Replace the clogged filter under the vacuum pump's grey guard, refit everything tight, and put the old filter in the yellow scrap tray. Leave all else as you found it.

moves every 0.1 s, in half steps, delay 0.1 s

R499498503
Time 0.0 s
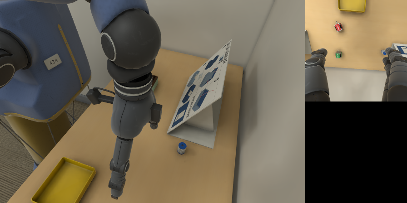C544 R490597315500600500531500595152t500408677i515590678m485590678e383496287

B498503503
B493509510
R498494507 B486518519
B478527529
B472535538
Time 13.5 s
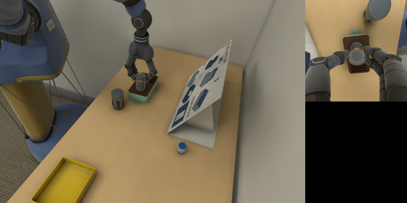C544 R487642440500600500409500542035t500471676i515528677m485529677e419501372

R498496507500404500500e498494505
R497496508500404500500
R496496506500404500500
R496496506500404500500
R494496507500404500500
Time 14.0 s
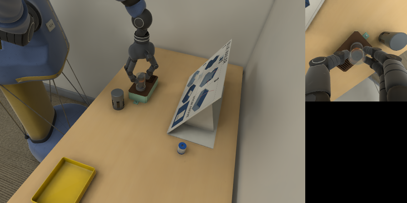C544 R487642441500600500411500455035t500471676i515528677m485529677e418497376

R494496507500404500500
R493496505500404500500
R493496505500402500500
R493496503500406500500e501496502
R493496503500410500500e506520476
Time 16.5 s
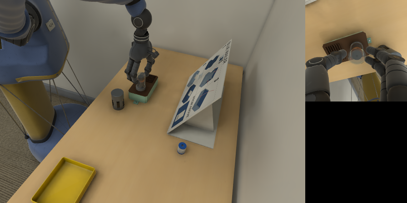C544 R487641441500600500429500430051t500463677i515536678m485536678e424518359

R498498501500596500500e503516492
R498498501498590501500t500508500i500491500m500492500
R497496499498582501500t500503500i500498500m500498500e503514490
R498496501499560498500t500511497i500492498m500492498
R498498501499530498500t500505500i500495500m500495500
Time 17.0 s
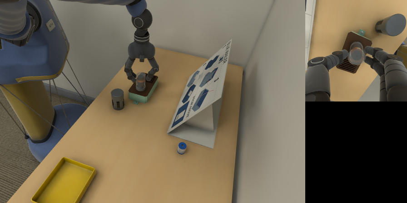C544 R487641440500600500400500507042t500467677i515531678m485532678e424521358

R499496503500492500500t500499500m500500501
R497496503500456500500t500507498i500495499m500495499
R497498503500428500500t500518494i500487496m500487496e500500500
R498498505500412500500t500526490i500481493m500481493
R498496505500406500500m500482494
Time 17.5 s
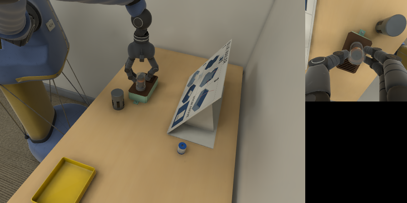C544 R487641440500600500400500490037t500470676i515529678m485529678e424520358

R497496503500404500500t500525491i500480494m500481494e492478512
R497496503500404500500
R495496504500406500500
R495496504500404500500e496496501
R495496504500404500500
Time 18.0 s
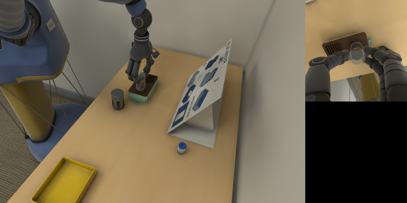C544 R487641441500600500444500417035t500471675i515529678m485529677e423515361

R495496504500406500500
R495496504500406500500e497498497
R494496502500404500500
R494496502500404500500
R494496502500406500500
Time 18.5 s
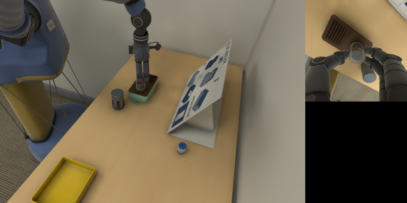C544 R486641441500600500530500405035t500471676i515529678m485529677e422512363

R496496501500414500500e497500497
R496496501501426502500t500518494i500484495m500485496
R497496503501456502500t500506499i500494499m500495499
R497496503500482500500t500499500i500501500m500501500
Rt500498500i500502500m500502500
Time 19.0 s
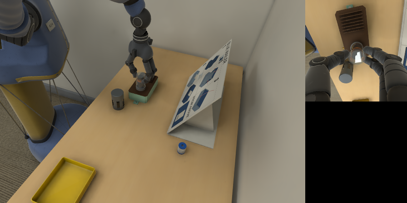C544 R486641441500600500584500446036t500471676i515530678m485530678e421510364

Rt500497500i500503500m500503500
Rt500496500i500503500m500503500
Rt500495500i500504500m500504500
Rt500496500
R498498501500510500500t500497501
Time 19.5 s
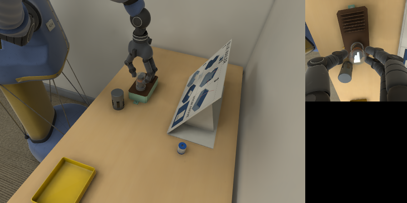C544 R486641441500600500585500448046t500466676i515534678m485535678e421510364

R499498503500536500500
R499498503500564500500t500499500e508526482
R499496503500582500500e510536475
R499498503500592500500
R500498504499596498500
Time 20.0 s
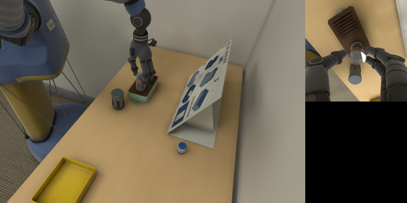C544 R486641441500600500557500418051t500463676i515536678m485536678e422513362

R500496504499596498500e505516490
R501496502500596500500
R500498500500598500500
R500498500500596500500e505518490
R498498501500596500500
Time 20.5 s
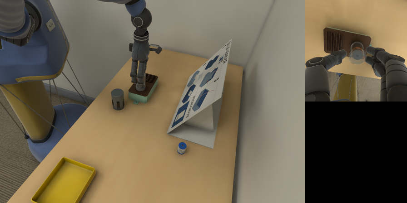C544 R487641441500600500470500405051t500463676i515536678m485536678e423516361

R500498500499596498500
R501496502499596498500e505516490
R498496501500596500500
R497498499500596500500
R497498499500596500500e503516490
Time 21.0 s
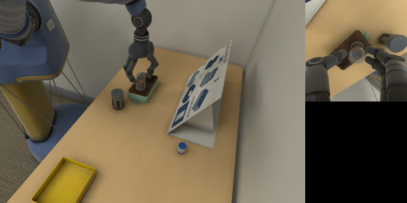C544 R487641441500600500407500464051t500463676i515536678m485536678e424519358

R498498501500596500500
R498498501500596500500e505518490
R498496501500596500500
R497496499500596500500
R496498500500596500500e503518490
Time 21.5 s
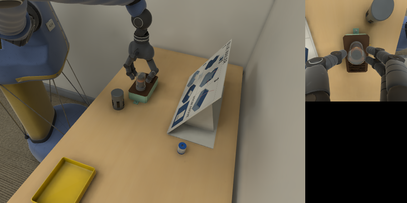C544 R487641440500600500414500550051t500463676i515536678m485536678e425522357

R496498501500596500500
R496498501500596500500
R496496501500596500500e502514493
R494496502500596500500
R494498502500598500500e503516492
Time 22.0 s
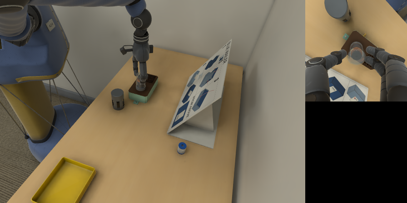C544 R487641440500600500486500599051t500463676i515536678m485536678e425524355

R494498502500596500500
R497498503500596500500
R497496503500596500500e504514494
R497496503500596500500
R497498503500596500500
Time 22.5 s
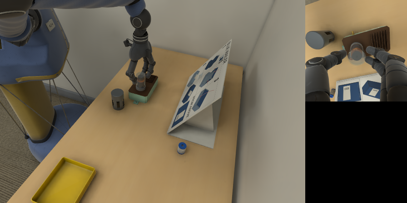C544 R486641440500600500569500572051t500463676i515536678m485536678e426526354

R495498504500592500500t500507500i500492500m500492500
R497496503500582500500t500511500i500488500m500488500e494484507
R497496503500560500500t500502500i500498500m500498500
R497496503500532500500t500506498i500495498m500494498
R496498501500496500500t500516494i500488495m500486495
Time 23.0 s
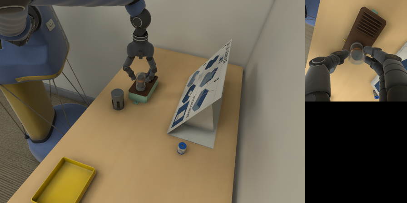C544 R486641441500600500600500504040t500469677i515530679m485532679e425524356

R497496499500460500500t500523491i500482493m500480493
R497496499499432498500i500483494
R497494499499412498500t500523492i500481495m500479494e495500498
R499494498500404500500i500482495
R500494500500404500500
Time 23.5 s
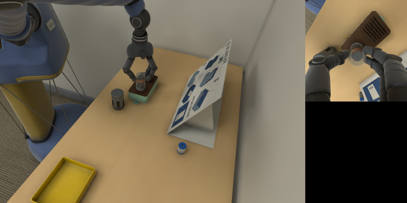C544 R486641441500600500591500542035t500472675i515528677m485531677e425523356

R500494500500404500500e496496501
R503494501500402500500
R503494501500402500500
R503494501499402498500e499496503
R503496503499404498500
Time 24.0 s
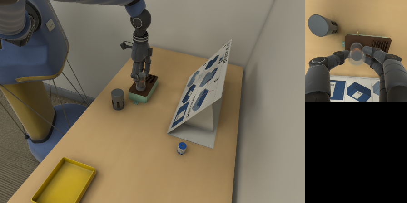C544 R486641440499600500523500597035t500471675i515527677m485530678e424520357

R503496503500404500500
R502494506500404500500e499496503
R502494506500404500500
R502496506502402499500
R501496508502404499500
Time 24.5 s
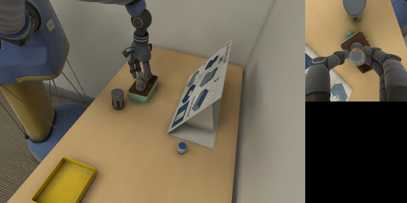C544 R487641440499600500431500573035t500471676i515527677m485530678e423517360

R501494508500404500500e501496502
R499496509500404500500e506512493
R499496509500406500500e505514492
R499494509502406499500
R497496510500404500500
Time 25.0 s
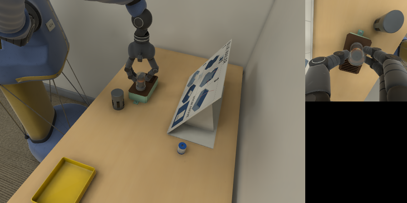C544 R487641440500600500400500501035t500471676i515527677m485530678e423517360

R495496510500404500500
R495496510500404500500e499496503
R495496508500404500500e497500499
R493496509501402502500e498498501
R492496507501402502500e497494503
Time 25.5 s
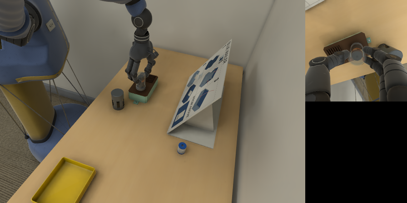C544 R487641441501600500436500423035t500471676i515527678m485530678e423514362

R492496507500402500500e497492503
R491496505500404500500e496494501
R491496504500404500500e496494501
R493496503500404500500e497494503
R493496503500404500500e497494503
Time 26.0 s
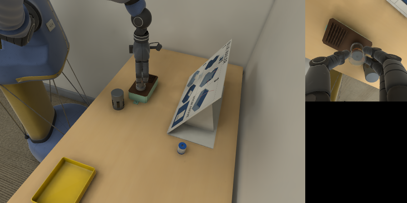C544 R487641441501600500521500402035t500472676i515528678m485531678e422511364

R492496501500410500500e495494504
R494496500498420501500e497496503
R494496500498440501500t500512496i500491497m500489497
R496496500500470500500t500501500i500500501m500500501
Rt500499500i500501500m500501500
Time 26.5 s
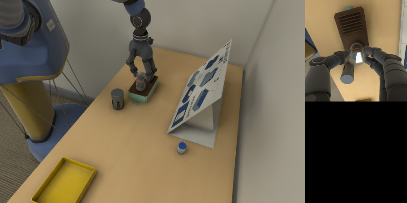C544 R486641441500600500583499444036t500471676i515528678m485531678e420509365

Rt500497500i500502500m500502500
R496498501t500497499i500503499m500503499
Rt500495500i500506500m500505500
Rt500495501i500506500m500503500
R499496503500510500500i500504500m500501500
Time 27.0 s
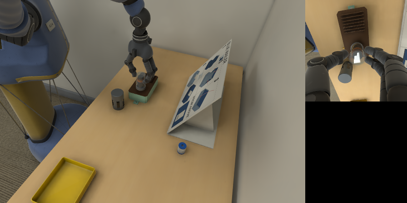C544 R486641441501600500585500447045t500467676i515533678m485535678e420509365

R499496503500536500500i500501500
R499498503500562500500t500499500e511526483
R499498503500580500500t500499500e518548469
R501498502500592500500
R501498502500596500500e510524486
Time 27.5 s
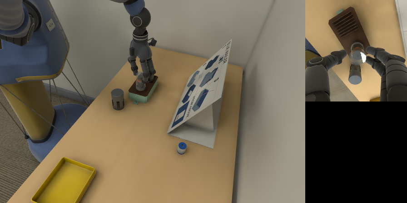C544 R486641441500600500557500418051t500463677i515536678m485536678e422513362

R500496504500596500500
R499498503500594500500
R499498503500594500500e505516492
R499496503500594500500
R500496500500594500500e500502500
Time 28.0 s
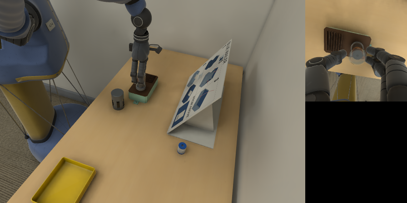C544 R487641441500600500472500404051t500463677i515536678m485536678e424517360

R500496500499594498500
R498498501499594498500
R498498501500594500500
R499498498500594500500e505518490
R499496498500594500500
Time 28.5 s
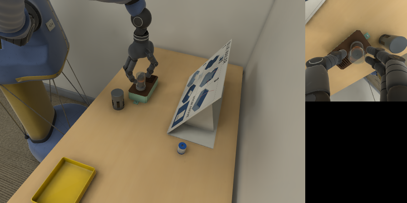C544 R487641441500600500408500461051t500463677i515536678m485536678e423517360

R498498501500596500500
R496496501500596500500e503516490
R496496501500594500500
R497498499500594500500
R497498499500596500500e505518490
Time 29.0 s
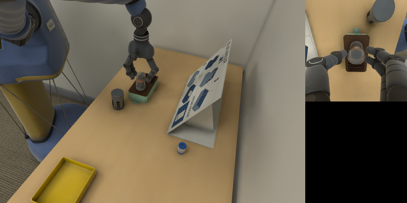C544 R487641441500600500412500547051t500463677i515536678m485536678e424520358

R496498501500596500500
R496498501500596500500
R494496502500596500500e501516491
R494496502500594500500
R496498501500594500500
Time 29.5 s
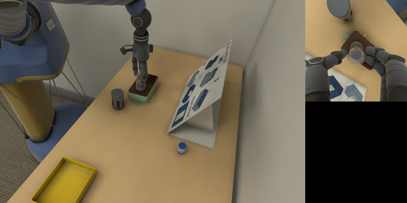C544 R487641440500600500481500598051t500463677i515536678m485536678e424523356

R496498501500596500500e503514492
R494498502500596500500
R494498502500594500500e503516490
R497496503500596500500
R497496503500596500500
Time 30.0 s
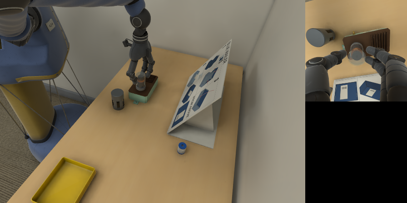C544 R486641440500600500564500577051t500463677i515536678m485536678e425525355

R498496505500592500500t500507500i500493500m500493500
R498498505500582500500t500512500i500488500m500488500e494486507
R497498503500564500500t500502500i500498500m500498500
R496496501500534500500t500507498i500495499m500493498
R496496501500500500500t500516494i500488496m500485495
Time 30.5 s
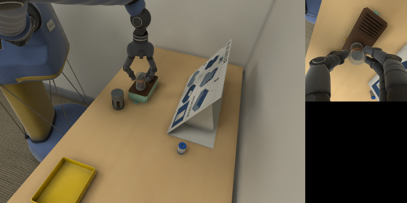C544 R486641441500600500600500509039t500469677i515530678m485532679e425523356

R497496499500464500500t500523491i500482494m500479493
R497496499499434498500
R497494499499414498500t500524491i500481494m500478494
R499494498500406500500e497498499
R500494500500404500500i500481494
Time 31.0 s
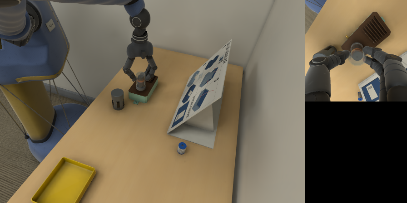C544 R486641440500600500589500545035t500472675i515528677m485531678e424521357

R500494500500404500500
R501494502500404500500e499496503
R503494501500404500500
R503496503500404500500
R501494504499404498500e500496504
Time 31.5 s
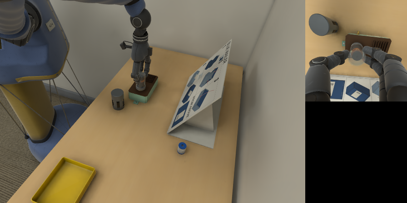C544 R486641440500600500521500598035t500472676i515528677m485530678e423519358

R501494504499404498500
R502496506500404500500
R502496506500404500500e500496504
R502494506500404500500e501504497
R501496508500406500500e503512492
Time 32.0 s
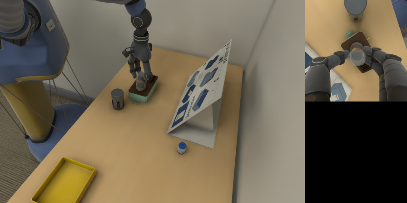C544 R487641440500600500437500578035t500471676i515527677m485530678e423516360

R501496508500408500500e505508496
R499494509500406500500
R497496510500406500500
R497496510500404500500e499496503
R497496510500404500500e498498501
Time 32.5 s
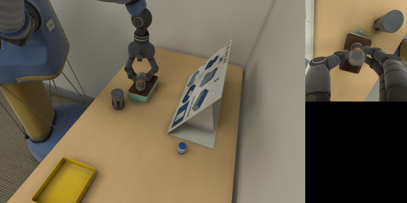C544 R487641440500600499400500501035t500471676i515527677m485530678e423515361

R495496510501404502500e499496503
R495496508501406502500e499494503
R495496508500404500500e497494503
R492496507500404500500e497492503
R492496507500404500500e497492503
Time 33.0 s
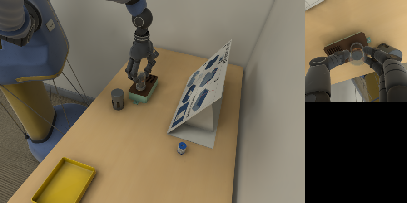C544 R487641441500600500436500423035t500472676i515528677m485530678e422513363

R492496507500404500500e497494503
R491496505500404500500e494494502
R491496504501406502500e494494502
R491496504501406502500e497494503
R493496503500404500500e495494504
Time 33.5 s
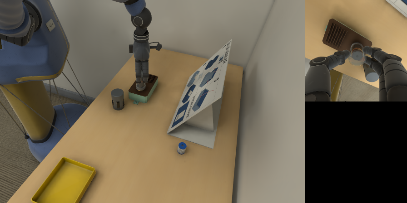C544 R487641441500600500520500402035t500472676i515528678m485530678e421509365

R492496501500408500500e494494502
R494496500500418500500e496496501
R496494501500440500500
R498490501500470500500
R498490501
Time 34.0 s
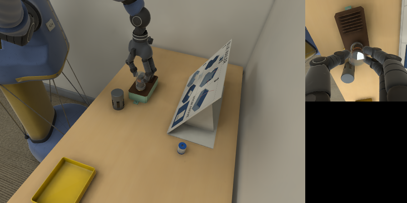C544 R486640441500600500583500444035t500472676i515528677m485530678e419506366

Rt500522492i500484495m500480494
R499496503t500516495i500488497m500485495
hold
hold
R496478501
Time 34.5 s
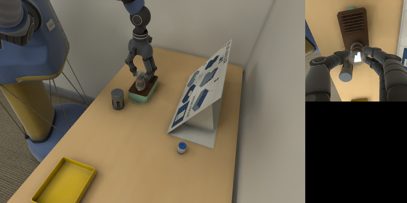C544 R486639441500600500584500446035t500471676i515528678m485530678e419506367

R496456501500504500500
R499430503500526500500
R501414504500554500500e470482501
R510414505500576500500t500518494m500482495e480484503
R527428505500590500500t500521492i500488496m500480494e498488511
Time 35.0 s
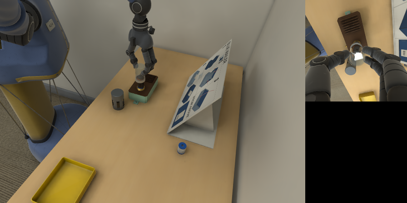C544 R486626441501600500572500430035t500471676i515526677m485531678e413502366

R555458505499598503500t500523491i500487495m500477493e528496524
R579488504499604503500t500524490i500486495e554508531
R589514504500606500500m500476493e568522528
R582532503499606498500t500524491e571532518
R567548502499604498500e568542510
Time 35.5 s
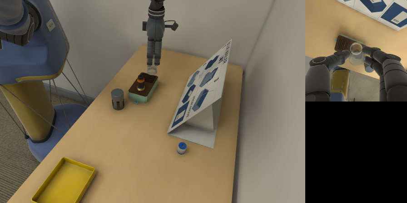C544 R502618442499600500489500401034t500472676i515525677m485531678e421501373

R554560501499600498500e563550502
R539570500499598496500e557556493
R528576500499598496500e551560487
R517580500499596498500e545564483
R508580499499594498500e538562481
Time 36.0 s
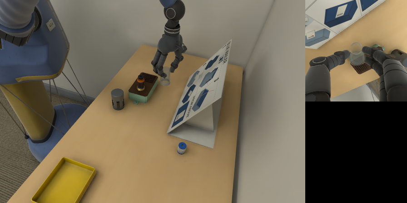C544 R517635442499600500413499451034t500472676i515525677m485531678e437513374

R502568499499580498500e530554482
R498552501499558498500
R496532501501532497500
R497520503501512497500t500523491i500487496m500477493
R497510503t500511496i500494498m500489497
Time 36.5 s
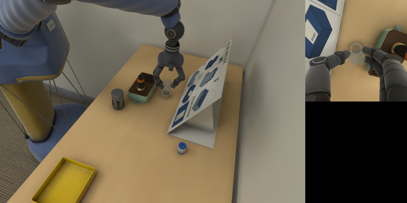C544 R518652442500600500401500512034t500472676i515525677m485531678e444525372

Rt500499500i500500501m500500501
Rt500499500i500502500m500502500
Rt500498500i500503500m500504500
R498502501t500497500i500504500m500504500
Rt500493500i500509500m500507500
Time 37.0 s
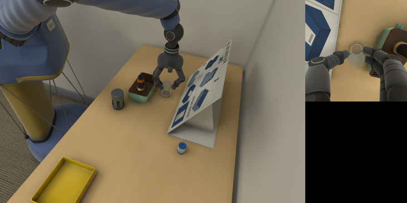C544 R518654442500600500401500513039t500469676i515527677m485534678e445526371

Rt500493501i500510501m500504500
Ri500507501m500501500
hold
hold
hold
R496476501500504500500
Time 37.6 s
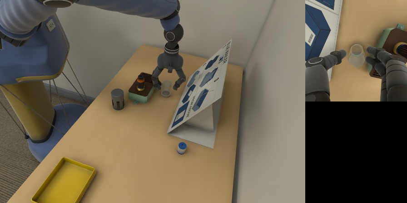C544 R518654442500600500401500513054t500461677i515537678m485538678e444526371

R496454501498512501500
R496438501500546500500e488490496
R496438501500582500500t500502500i500499500m500498500e489498489
R490442497500598500500t500505500i500490500m500490500e486500486
R483444500500598500500t500505500m500495500e484500487
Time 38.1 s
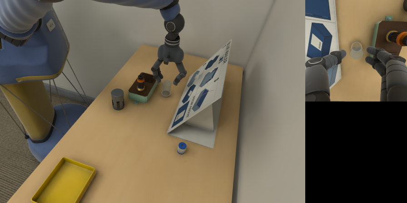C544 R518643442500600500411500545053t500462677i515537678m485537678e441523370

R473446502500598500500t500505500i500495500m500495500e483502483
R461456500498596501500t500505500i500497500m500496500e481504479
R455464500501594502500t500504499i500498499m500497499e478506476
R451474501501590502500t500502500i500499500m500498500e477510474
R449480500500586500500t500504499i500498499m500497499
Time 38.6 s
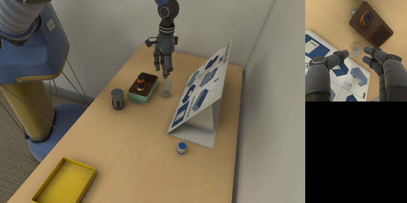C544 R510631441501600500480500598036t500470676i515528678m485529678e435523364

R449486500500586500500t500501500i500500501m500499500e471488485
R447490501501584502500t500503500i500497500m500497500e470484488
R448494503501582502500t500499501i500500501m500500501e475496484
R447500501501584502500e469490486
R449506500501586502500m500501500
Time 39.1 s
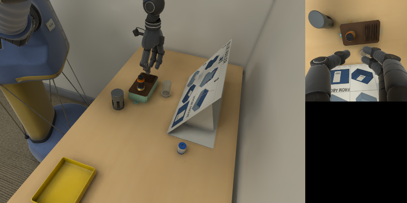C544 R497628441501600500555500583031t500472676i515526678m485526678e427521359

R449512502500588500500
R460526502500588500500
R476538505500588500500
R487544505501576502500
R495536504501542502500
